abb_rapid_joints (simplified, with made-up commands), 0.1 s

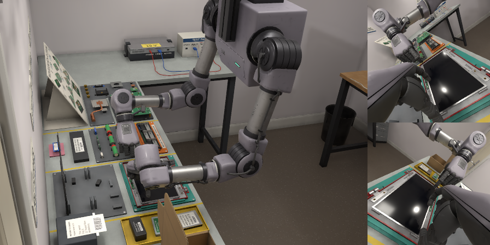R joints 8 3 87 -141 95 94, 404 -88 66, -3 -1 -100, 0 100 -1, 35, tips 15 12 115, 24 80 114, 5 44 74, -11 40 66, -27 37 59. L joints 7 3 87 -139 94 95, 404 89 65, -3 -1 -100, -3 100 -1, 56, tips 15 3 124, 25 -93 126, 5 -43 74, -11 -41 66, -27 -38 59. Torso joints 546. Base. Camera 671 1178 978, -30 -81 -51, -95 32 5
T_ROB_R: MoveAbsJ [7.8,2.7,87.0,-140.7,95.2,94.0], v10, fine, tool0;
T_ROB_R: g_MoveTo 35.2;
T_ROB_R: Set_thumb [15.3,11.7,114.5];
T_ROB_R: Set_index [23.8,79.8,114.4];
T_ROB_R: Set_middle [5.0,43.8,73.9];
T_ROB_R: Set_ring [-11.3,40.1,66.0];
T_ROB_R: Set_little [-27.0,37.5,59.4];
T_ROB_L: MoveAbsJ [7.2,3.2,87.2,-139.2,93.8,94.9], v10, fine, tool0;
T_ROB_L: g_MoveTo 56.4;
T_ROB_L: Set_thumb [14.6,3.3,124.4];
T_ROB_L: Set_index [24.7,-92.8,125.6];
T_ROB_L: Set_middle [5.0,-43.3,73.8];
T_ROB_L: Set_ring [-11.4,-40.5,65.7];
T_ROB_L: Set_little [-27.1,-37.9,58.9];
Set_torso [546.1];
Set_base [0.0,0.0,0.0];

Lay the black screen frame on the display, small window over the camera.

T_ROB_R: MoveAbsJ [7.0,3.5,88.6,-139.8,87.6,89.7], v150, fine, tool0;
T_ROB_R: g_MoveTo 23.2;
T_ROB_R: Set_thumb [15.3,21.1,108.6];
T_ROB_R: Set_index [22.9,73.9,109.3];
T_ROB_R: Set_middle [5.0,43.9,74.0];
T_ROB_R: Set_ring [-11.5,40.1,65.2];
T_ROB_L: MoveAbsJ [6.4,4.1,88.7,-138.3,86.2,90.2], v150, fine, tool0;
T_ROB_L: g_MoveTo 45.6;
T_ROB_L: Set_thumb [15.2,-2.9,123.7];
T_ROB_L: Set_index [23.7,-82.7,117.0];
T_ROB_L: Set_middle [5.0,-43.3,73.9];
T_ROB_L: Set_ring [-11.4,-40.5,65.8];
T_ROB_L: Set_little [-27.5,-38.4,58.2];
Set_base [-0.2,0.0,0.0];
